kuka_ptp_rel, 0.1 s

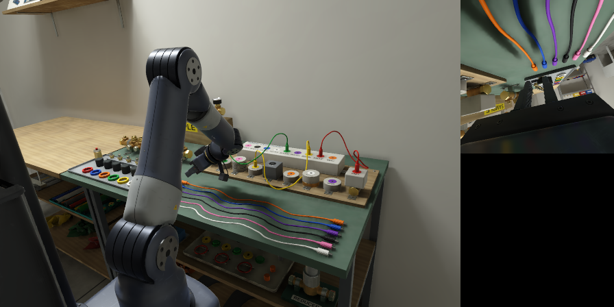R joints -8 36 95 63 62 59, 482 236 922, 0 79 -61, -100 0 0, 24. Torso joints 431. Base. Camera -235 -432 1362, 77 53 -37, 54 -84 -8

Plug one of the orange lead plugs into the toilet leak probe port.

PTP_REL {A1 0.18, A2 0.29, A3 0.43, A4 1.07, A5 -0.05, A6 -1.18}
